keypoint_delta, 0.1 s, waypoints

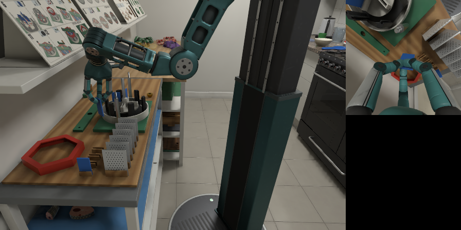R -272 341 769, -15 99 7, 21 10 -97, 1, tips 0 -7 152, 6 4 152, -11 6 153. Base. Camera 527, 0 47 88, 100 0 0

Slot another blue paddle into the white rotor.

R502484541512499515503501503t500515491i482490488m522487486 B500500500
